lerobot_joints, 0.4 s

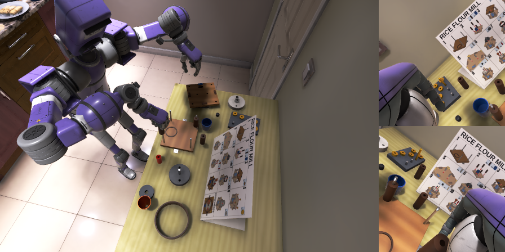R joints 137 38 -101 127 68 -70 76, 454 -30 1044, 0 0 -100, 94 34 0, 12, tips 15 27 124, 15 64 125, 7 44 65, -10 42 58. L joints 120 60 -56 123 77 -103 60, 458 217 1162, 0 -1 -100, -100 -5 0, 18, tips 15 -24 125, 16 -70 125, 7 -43 74, -10 -40 66. Torso joints 421. Base. Camera 806 -394 1786, -27 48 -83, 86 51 1
{"right_j1.pos": 137.5, "right_j2.pos": 38.3, "right_j3.pos": -100.7, "right_j4.pos": 127.3, "right_j5.pos": 68.0, "right_j6.pos": -70.0, "right_j7.pos": 75.8, "right_grip.pos": 12, "right_thumb_x.pos": 15.0, "right_thumb_y.pos": 27.1, "right_thumb_z.pos": 124.1, "right_index_x.pos": 15.1, "right_index_y.pos": 63.8, "right_index_z.pos": 125.4, "right_middle_x.pos": 6.9, "right_middle_y.pos": 44.4, "right_middle_z.pos": 65.0, "right_ring_x.pos": -9.9, "right_ring_y.pos": 42.2, "right_ring_z.pos": 57.7, "left_j1.pos": 119.9, "left_j2.pos": 59.9, "left_j3.pos": -56.3, "left_j4.pos": 123.3, "left_j5.pos": 77.4, "left_j6.pos": -103.1, "left_j7.pos": 59.8, "left_grip.pos": 19, "left_thumb_x.pos": 15.0, "left_thumb_y.pos": -23.6, "left_thumb_z.pos": 124.6, "left_index_x.pos": 15.5, "left_index_y.pos": -69.8, "left_index_z.pos": 125.4, "left_middle_x.pos": 6.6, "left_middle_y.pos": -43.3, "left_middle_z.pos": 73.6, "left_ring_x.pos": -9.9, "left_ring_y.pos": -39.9, "left_ring_z.pos": 66.2, "t1.pos": 420.8, "forward.pos": 0.0, "left.pos": 0.0, "turn_left.pos": 0.0}

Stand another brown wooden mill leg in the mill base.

{"right_j1.pos": 136.4, "right_j2.pos": 37.4, "right_j3.pos": -101.1, "right_j4.pos": 128.0, "right_j5.pos": 66.2, "right_j6.pos": -70.3, "right_j7.pos": 77.8, "right_grip.pos": 0, "right_thumb_x.pos": 16.3, "right_thumb_y.pos": 32.3, "right_thumb_z.pos": 123.2, "right_index_x.pos": 16.2, "right_index_y.pos": 58.9, "right_index_z.pos": 124.0, "right_middle_x.pos": 6.9, "right_middle_y.pos": 44.5, "right_middle_z.pos": 64.8, "right_ring_x.pos": -10.0, "right_ring_y.pos": 42.6, "right_ring_z.pos": 57.7, "left_j1.pos": 120.0, "left_j2.pos": 59.9, "left_j3.pos": -56.3, "left_j4.pos": 123.3, "left_j5.pos": 77.4, "left_j6.pos": -103.1, "left_j7.pos": 59.8, "left_grip.pos": 19, "left_thumb_x.pos": 14.9, "left_thumb_y.pos": -23.8, "left_thumb_z.pos": 124.5, "left_index_x.pos": 15.5, "left_index_y.pos": -69.1, "left_index_z.pos": 125.5, "left_middle_x.pos": 6.6, "left_middle_y.pos": -43.3, "left_middle_z.pos": 73.7, "left_ring_x.pos": -10.0, "left_ring_y.pos": -39.9, "left_ring_z.pos": 66.3, "t1.pos": 420.8, "forward.pos": 0.0, "left.pos": 0.0, "turn_left.pos": 0.0}
